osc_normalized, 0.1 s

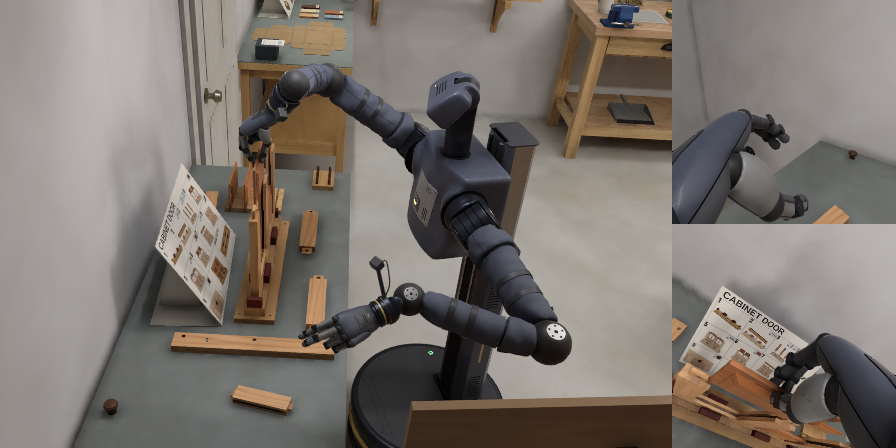R 568 -50 437, -7 -2 -100, 95 -32 -6, 0, tips 15 38 124, 25 53 125, 7 54 125, -10 43 56, -22 42 51. L 508 402 240, 73 -27 -63, -62 -64 -45, 65, tips 15 -7 124, 23 -86 125, 6 -86 125, -10 -40 66, -21 -39 59. Base. Camera 759 1440 1268, -22 -80 -56, -97 23 5

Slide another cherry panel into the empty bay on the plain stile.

[0.001, -0.003, -0.014, 0.000, 0.000, 0.000, 1.00, 0.000, 0.000, 0.000, 0.000, 0.000, 0.000, 0.000, 0.000, 0.000, 0.000, 0.000, 0.000, 0.000, 0.000, 0.000, 0.000, 0.000, 0.000, 0.000, 0.000, 0.000, -0.35, 0.000, 0.000, 0.000, 0.000, 0.000, 0.000, 0.000, 0.000, 0.000, 0.000, 0.000, 0.000, 0.000, 0.000, 0.000, 0.000, 0.000, 0.000]
